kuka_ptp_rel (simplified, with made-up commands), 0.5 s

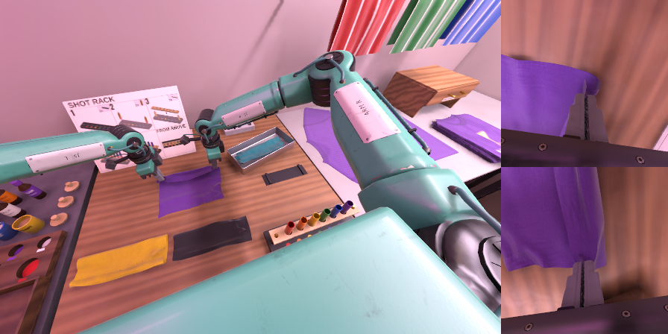R joints 99 18 -118 89 -78 62 -23, 608 -42 878, -1 6 -100, 100 -2 -1, 2. L joints 96 35 -115 92 -84 65 -36, 625 176 873, 1 -7 -100, 100 -2 1, 2. Torso joints 633. Base. Camera 128 -26 1419, 60 -22 -77, -35 -94 0

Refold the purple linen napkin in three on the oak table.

R: PTP_REL {A1 0.18, A2 0.51, A3 -1.61, A4 4.78, A5 -2.30, A6 -2.29, A7 4.46}
R: GRIP(3.2)
L: PTP_REL {A1 0.01, A2 1.56, A3 -0.97, A4 4.38, A5 -2.12, A6 -1.15, A7 3.19}
L: GRIP(3.5)
SET_torso({t1 -1.6})
